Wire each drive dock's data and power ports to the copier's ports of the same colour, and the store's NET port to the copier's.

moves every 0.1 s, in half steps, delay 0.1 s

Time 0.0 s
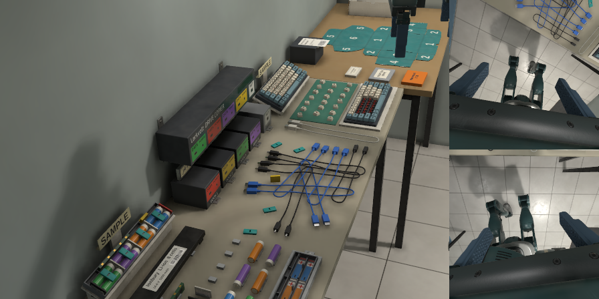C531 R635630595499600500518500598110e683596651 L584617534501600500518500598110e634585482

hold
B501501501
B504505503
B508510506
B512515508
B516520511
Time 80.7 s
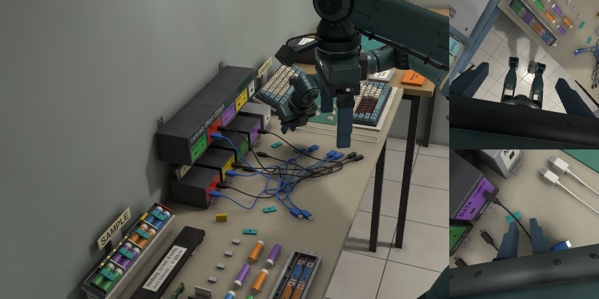C531 R533714621481586547594501535019e616653613 L536617450501600500494500600110e596585411

R544504477500562500500
R545504476500562500500
R546504474498564499500
R548506475498564499500e484502495
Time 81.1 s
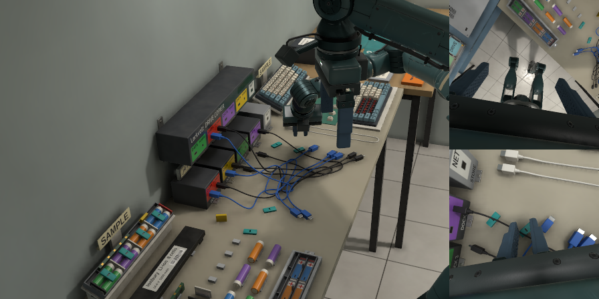C531 R542715616503586550600501491019e611655612 L536617450501600500494500600110e596585411

R549508473500564500500e486498496
R550508471500562500500
R554508467500560500500
R554508467500554500500
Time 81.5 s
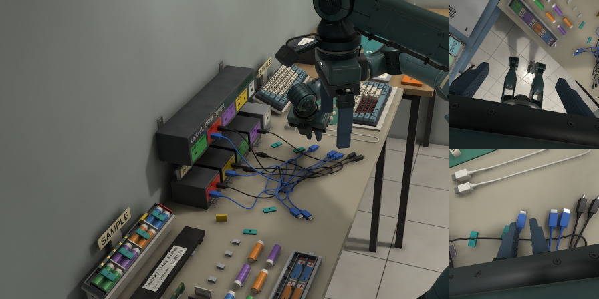C531 R552716610525587543585501448019e609655611 L536617450501600500494500600110e596585411

R550508471500538500500
R539506477497520501500
R523504486
R508500495500502500500
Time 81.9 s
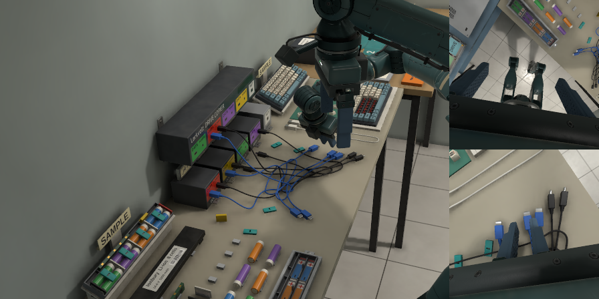C531 R562718604534587535571501429019e611655612 L536617450501600500494500600110e596585411

R498500499
hold
R497502501
R490510497500502500500
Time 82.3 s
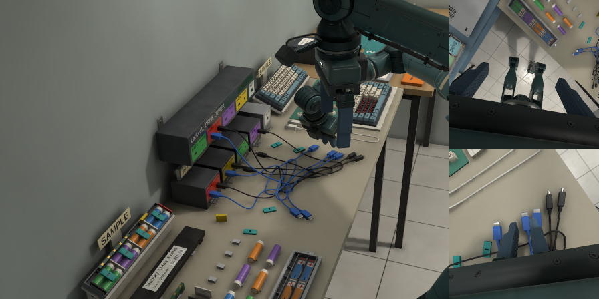C531 R562718604534587535570501429019e612655612 L536617450501600500494500600110e596585411

R484520493
R480524490500502500500
R482522491500502500500
R490522494500502500500
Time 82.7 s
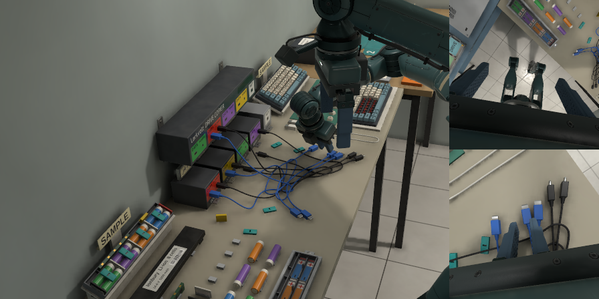C531 R559722602535587534569501428019e608657611 L536617450501600500494500600110e596585411

R497522498
R500520500
R502516501500500500506
R508510495
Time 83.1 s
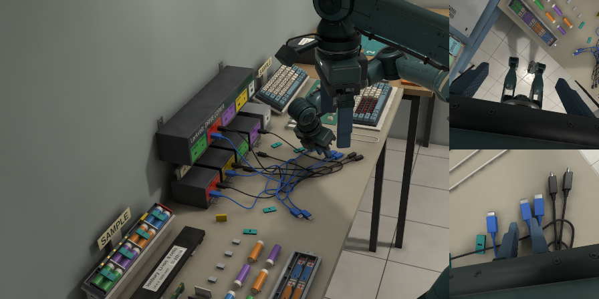C531 R558726602535587534569501427020e606659610 L536617450501600500494500600110e596585411

R510504492500500500496
R508500495
R504500505
R507502511
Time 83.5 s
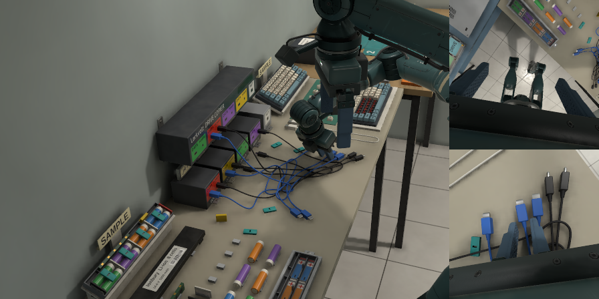C531 R559727601535587534569501427021e607659610 L536617450501600500494500600110e596585411

R512504514
R517504515
R517504515
hold
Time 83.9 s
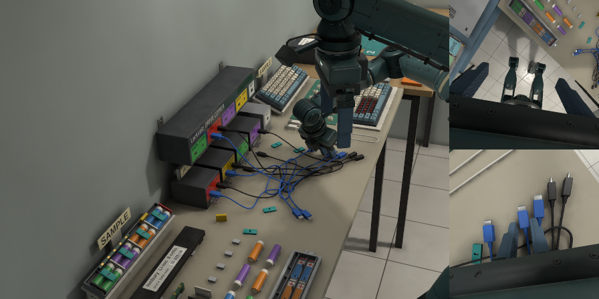C531 R562727604535587534569501427021e609658611 L536617450501600500494500600110e596585411

R506504506500500500479
hold
hold
hold
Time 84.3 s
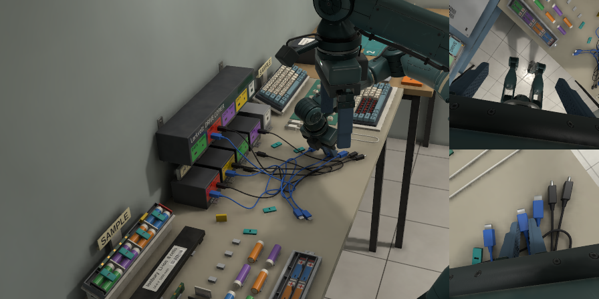C531 R563727604535587534569500427015e611657612 L536617450501600500494500600110e596585411

hold
hold
R499484502500498500500
R499462502500494500500
R496436502500478500500
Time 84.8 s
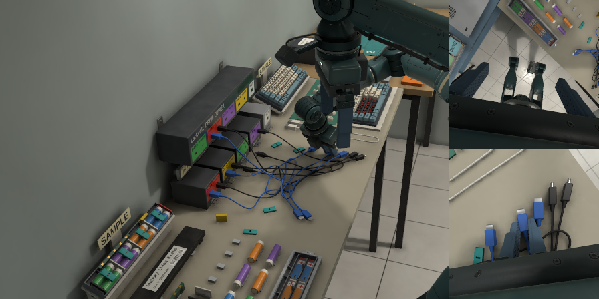C531 R563725605535587534569500428015e611657612 L536617450501600500494500600110e596585411

R492422502500460500500
R477430507500448500500
R461448514500442500500
R448472518500440500500
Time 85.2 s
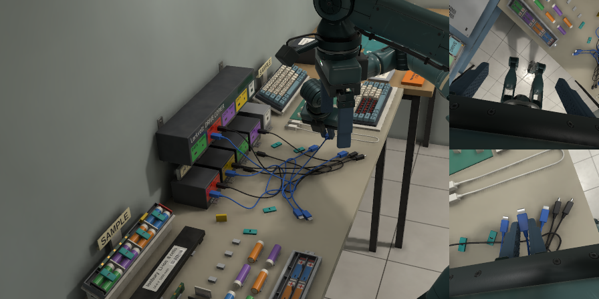C531 R560711606523587543588501452015e615653613 L536617450501600500494500600110e596585411

R440488518500438500500
R438498519500440500500
R439500517502438501500
R440502515502438501500
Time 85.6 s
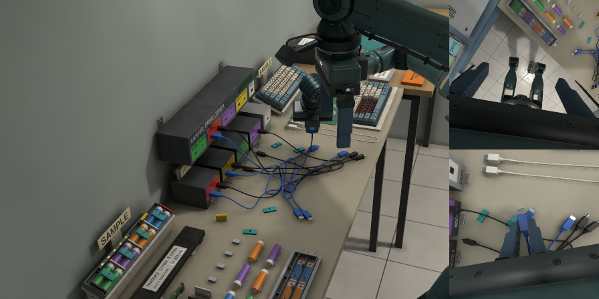C531 R547708610502587549600501494015e615653613 L536617450501600500494500600110e596585411

R441502516500438500500
R441500516500440500500
R441500516499440502500
R440500515499440502500
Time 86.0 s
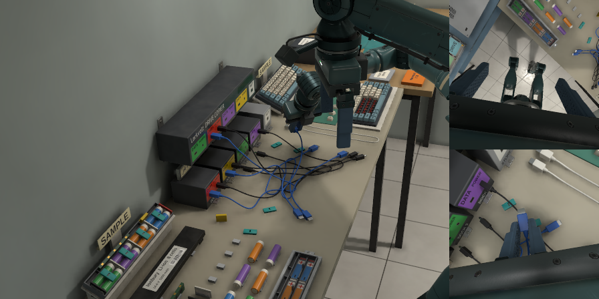C531 R535708613480587546593501538015e616653613 L536617450501600500494500600110e596585411

R438500514500440500500
R435506515502438501500
R438516514502438501500
R452538511500444500500
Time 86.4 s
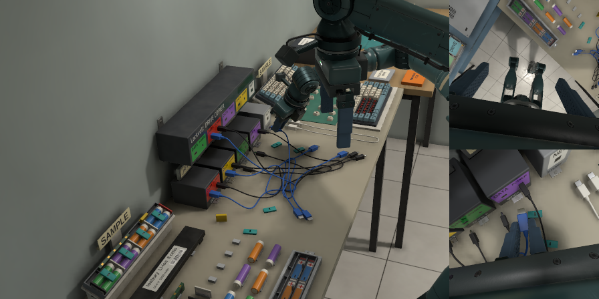C531 R521709617462586534568501574015e616653613 L536617450501600500494500600110e596585411

R465554507500452500500
R474550508500468500500e486506496
R476530509500484500500e484500495
R484510507500494500500e484502495
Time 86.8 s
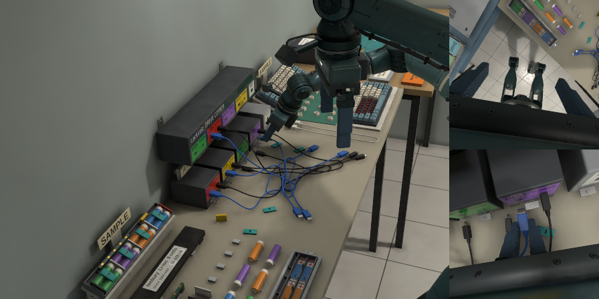C531 R514718619454586521543501590015e613655613 L536617450501600500494500600110e596585411

R495504501
R502502501500500500500
hold
R499500502
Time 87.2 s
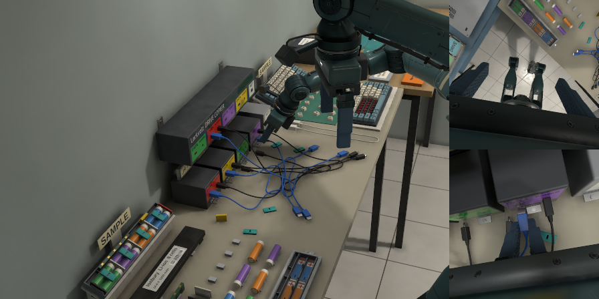C531 R513719619454586520542501591015e612655612 L536617450501600500494500600110e597585411

R492498502
R485496505
R483498509
R483500509502500501500
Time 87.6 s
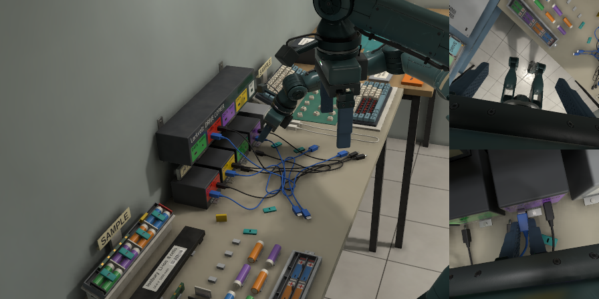C531 R511719620454587520542501591015e610655612 L536617450501600500494500600110e597585411

R477500512502500504500
R477502512501500505500
R480502509
hold
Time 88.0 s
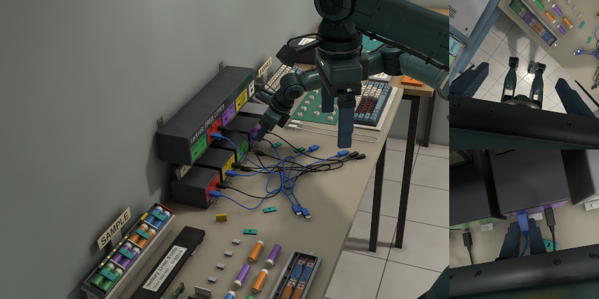C531 R509718621454586520541501591015e608656611 L536617449500600501494499600110e597585411

R486502508
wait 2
R480502509503502507500
R477502512505502508500
hold
R477502512504500509500
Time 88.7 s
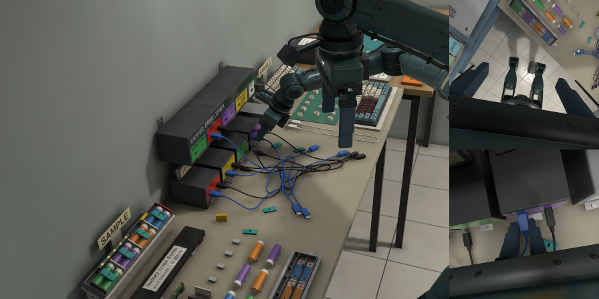C531 R509718621454586521542501591015e608656611 L536617449500600501494499600110e597585411

hold
hold
R474500512504500512500
R471500513506500513500
R473502514502500508500
